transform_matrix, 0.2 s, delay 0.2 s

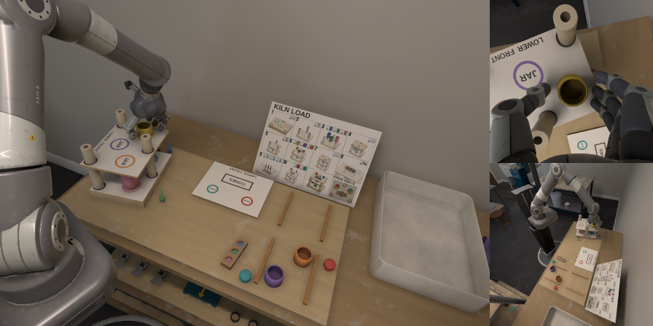R 536 367 1028, -2 35 -94, 100 7 1, 77, tips 0 -51 176, 30 49 178, 0 50 178, -30 51 178. Base. Camera 56 -460 1711, 59 44 -67, 66 -75 8
matrix: -0.073 0.997 -0.015 0.536 0.935 0.074 0.346 0.367 0.346 0.011 -0.938 1.028; gripper: 0.077; thumb: 0.000 -0.051 0.176; index: 0.030 0.049 0.178; middle: 0.000 0.050 0.178; ring: -0.030 0.051 0.178
base: 0.000 0.000 0.000

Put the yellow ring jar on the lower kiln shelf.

matrix: -0.077 0.997 -0.017 0.538 0.937 0.078 0.341 0.358 0.341 0.011 -0.940 1.071; gripper: 0.087; thumb: 0.000 -0.057 0.176; index: 0.030 0.054 0.178; middle: 0.000 0.054 0.178; ring: -0.030 0.055 0.178
